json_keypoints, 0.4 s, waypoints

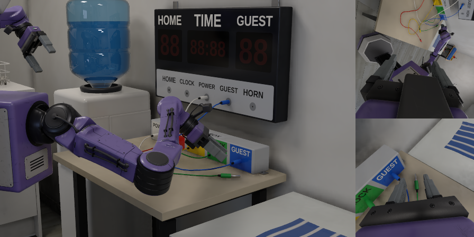R 375 -616 879, 15 -75 -64, -98 -20 1, 46. L 465 60 1150, -22 -67 -71, -19 -69 70, 94. Camera -1030 -910 1305, 93 29 -21, 30 -95 0
{"right": {"points": [357.2, -526.1, 956.5, 407.2, -609.5, 879.0, 342.9, -622.6, 879.4]}, "left": {"points": [490.7, 139.9, 1235.5, 454.1, 20.5, 1190.0, 475.3, 99.0, 1110.1]}}

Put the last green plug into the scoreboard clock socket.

{"right": {"points": [361.9, -533.2, 949.4, 410.7, -617.6, 872.2, 346.2, -629.5, 872.2]}, "left": {"points": [490.4, 140.2, 1235.6, 453.7, 20.9, 1190.1, 475.0, 99.3, 1110.2]}}
